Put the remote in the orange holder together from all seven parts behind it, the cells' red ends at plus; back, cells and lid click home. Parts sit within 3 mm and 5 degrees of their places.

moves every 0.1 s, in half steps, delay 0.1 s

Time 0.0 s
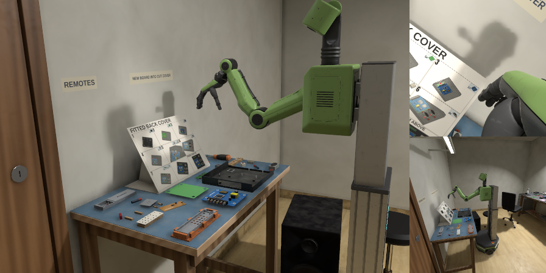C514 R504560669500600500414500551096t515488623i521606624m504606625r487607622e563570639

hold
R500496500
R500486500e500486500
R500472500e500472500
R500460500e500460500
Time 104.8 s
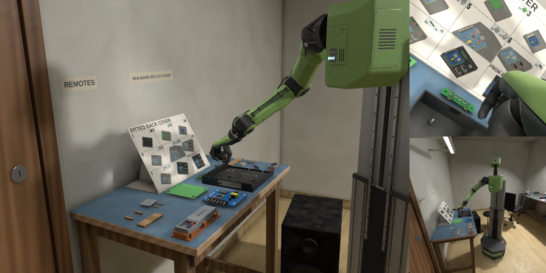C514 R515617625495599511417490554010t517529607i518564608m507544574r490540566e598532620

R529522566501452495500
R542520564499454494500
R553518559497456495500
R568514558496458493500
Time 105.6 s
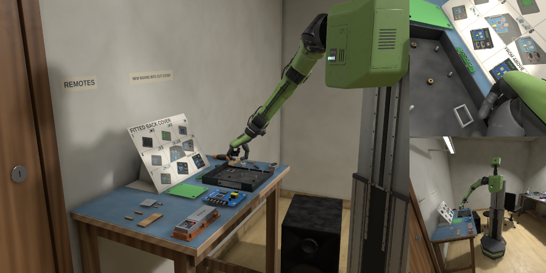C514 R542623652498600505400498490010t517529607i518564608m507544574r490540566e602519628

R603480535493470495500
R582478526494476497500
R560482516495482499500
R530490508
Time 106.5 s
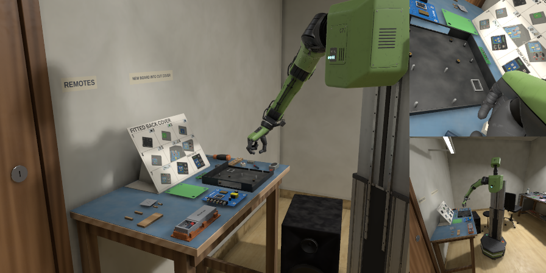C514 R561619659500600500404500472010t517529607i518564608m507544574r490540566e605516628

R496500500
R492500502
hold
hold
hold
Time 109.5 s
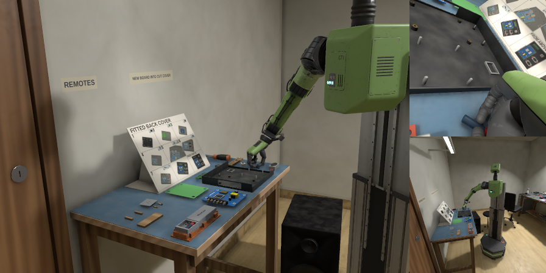C514 R560637659500600500404500472000t518534606i519555608m507544573r490540565e605534628

Rt501508497i502492496m500500497r500500497
Rm500500497r500500497
Rm500500497
Rm500500497r500500497
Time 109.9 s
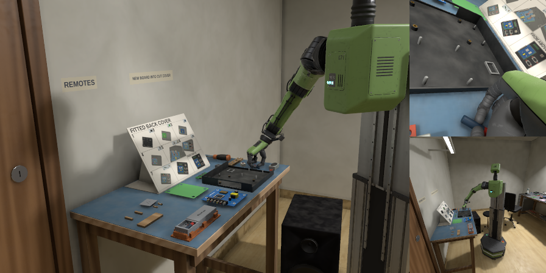C514 R560637659500600500404500472000t518535606i520555608m507544568r490540561e605534628

R499498498
R499488498m500500497r500501497e502488499
R500472500e502472499
R502456499m500500497r500501498e500458500
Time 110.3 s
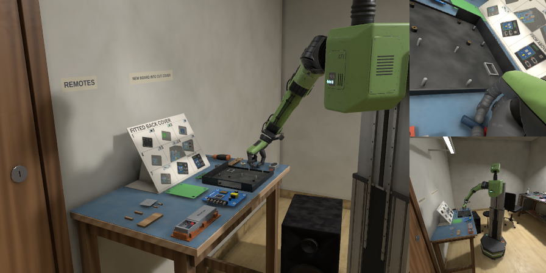C514 R560635659500600500404500472000t518535606i521555608m507544565r490541558e605533628

R501448497e498452501
R501446497e498450501
R501456497m500501499r500502499e502456499
R502472499e503472498
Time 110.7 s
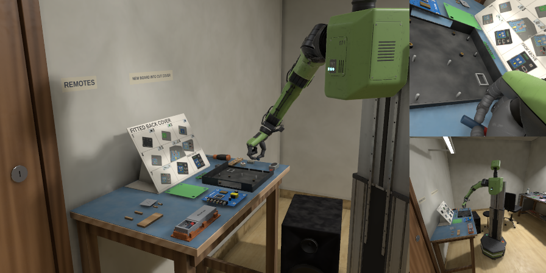C514 R560625659500600500404500471000t518535606i521555608m507544563r490542556e604524628

hold
hold
hold
hold
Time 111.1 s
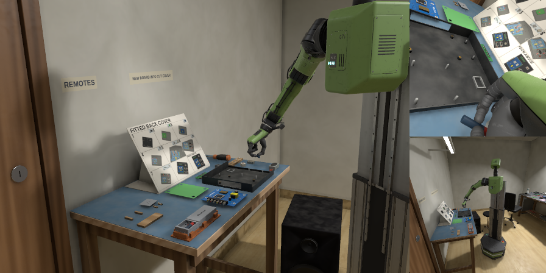C514 R560623659500600500404500472000t518535606i521555608m507545562r490543555e605520628

hold
B500500503
B500500512
B500500526
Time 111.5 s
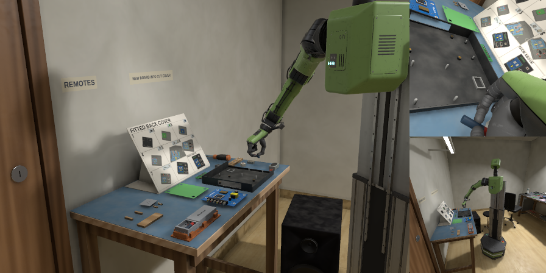C514 R559623659500600500404500471000t518535606i521555608m507545562r490543555e604520628

R496500498 B500500541
B500500554
R495498496 B500500564
B500500572
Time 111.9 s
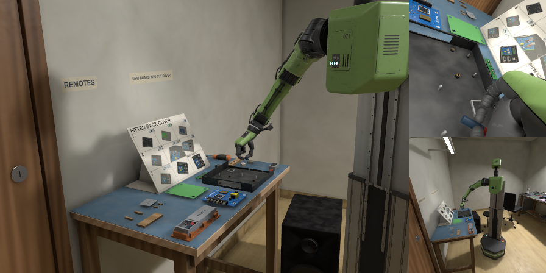C514 R541623649500600500409500459000t518535606i521555608m507545562r490543555e593520625

B500500576
B500500577
R499500498501500502500 B500500574
B500500569
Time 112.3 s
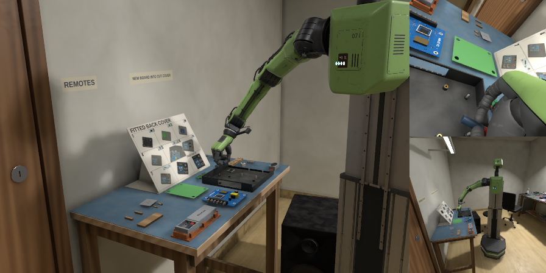C514 R510623624500600500421500438000t518535606i521555608m507545562r490543555e564520612

B500500561
R503498501 B500500551
R504498502 B500500538
B500500524
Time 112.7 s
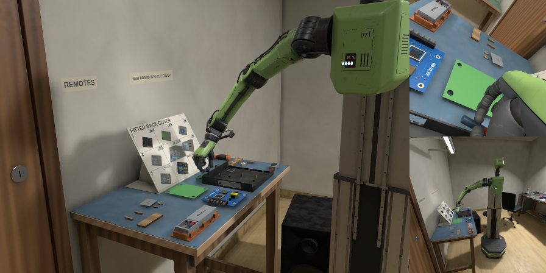C514 R496623607500600500431500428000t518535606i521555608m507545562r490543555e552520604

R504500502 B501500511
R504500502 B509500508
B523500515
B538501527
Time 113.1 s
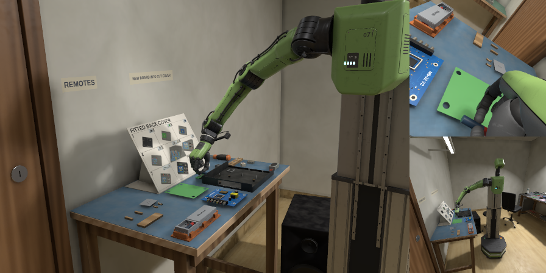C514 R492623601499600500434499425000t518535606i521555608m507545562r490543555e547520599

B550502537
R490498487 B558502542
B562502543
B560502543
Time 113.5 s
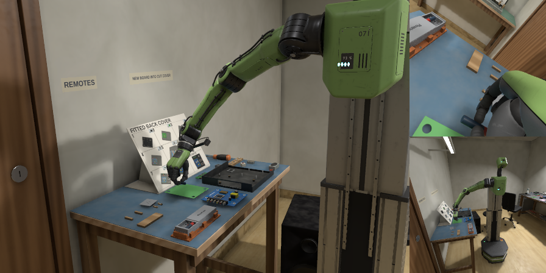C514 R468623568499600500442500418000t518535606i521555608m507545562r490543555e526520576

Rt502507497i500491495 B555502541
B546502534
B534501524
B519501512
